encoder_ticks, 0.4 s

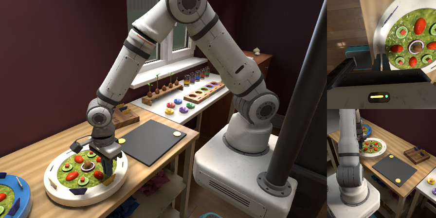R joints -51 37 110 0 33 -40, 374 389 894, -1 -1 -100, 100 1 -1, 5. Torso joints 545. Base. Camera -101 689 1406, 56 -69 -45, -77 -64 3
1468,2472,3305,2050,2420,1595,5,545,0,0,2048

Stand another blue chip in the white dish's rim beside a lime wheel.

1575,2472,3285,2050,2440,1513,0,545,0,0,2048
